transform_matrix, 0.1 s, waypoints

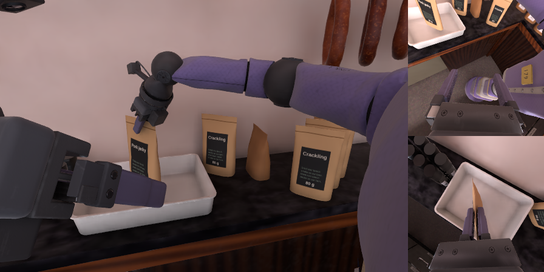R 549 -255 213, 61 -8 -79, -13 -99 0, 7. L 267 46 304, 6 -79 -61, -98 -16 11, 68. Camera 118 144 406, 50 -79 -36, -85 -53 -2
right matrix: 0.783 -0.129 0.609 0.549 -0.103 -0.992 -0.078 -0.255 0.614 -0.001 -0.789 0.213; gripper: 0.007
left matrix: 0.185 -0.981 0.055 0.267 -0.593 -0.156 -0.790 0.046 0.784 0.113 -0.611 0.304; gripper: 0.068

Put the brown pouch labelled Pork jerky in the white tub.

right matrix: 0.780 -0.133 0.612 0.567 -0.103 -0.991 -0.083 -0.243 0.617 0.002 -0.787 0.190
left matrix: 0.184 -0.981 0.055 0.267 -0.592 -0.155 -0.791 0.047 0.785 0.113 -0.610 0.304
